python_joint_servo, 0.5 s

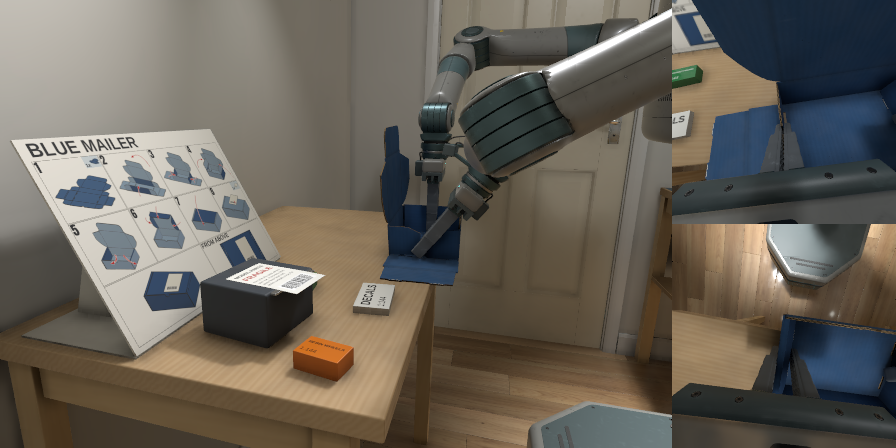R joints 97 19 -125 104 -92 58 -98, 551 -84 786, 0 -2 -100, -3 100 -2, 22. L joints 65 34 -101 127 -158 90 -79, 552 125 780, 60 2 -80, 3 -100 0, 2. Torso joints 688. Base. Camera 441 1036 1055, 30 -92 -24, -95 -31 0
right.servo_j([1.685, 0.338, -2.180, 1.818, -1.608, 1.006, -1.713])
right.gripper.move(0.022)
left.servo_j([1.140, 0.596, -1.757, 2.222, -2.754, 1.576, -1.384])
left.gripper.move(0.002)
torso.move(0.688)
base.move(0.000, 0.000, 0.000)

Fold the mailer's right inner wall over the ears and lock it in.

right.servo_j([1.680, 0.325, -2.190, 1.809, -1.619, 1.017, -1.703])
right.gripper.move(0.000)
left.servo_j([1.142, 0.602, -1.761, 2.223, -2.753, 1.572, -1.393])
left.gripper.move(0.000)
